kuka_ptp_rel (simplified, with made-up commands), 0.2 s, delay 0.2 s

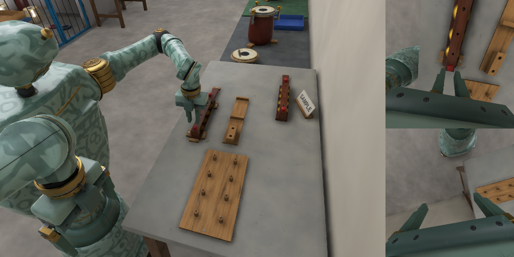R joints 141 45 -99 116 -97 117 -149, 410 -182 273, 0 0 -100, 0 100 0, 110. L joints 106 78 -91 128 128 -111 0, 398 340 95, 0 1 -100, 100 6 0, 21. Torso joints 233. Base. Camera 706 -316 713, -32 66 -68, 92 37 -7

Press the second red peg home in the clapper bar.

R: PTP_REL {A1 -0.12, A2 -0.07, A3 -0.08, A4 -0.11, A5 -0.04, A6 -0.08, A7 -0.03}
L: PTP_REL {A1 5.00, A2 -0.65, A3 -1.53, A4 -0.98, A5 4.76, A6 -3.16, A7 1.69}
L: GRIP(72.0)
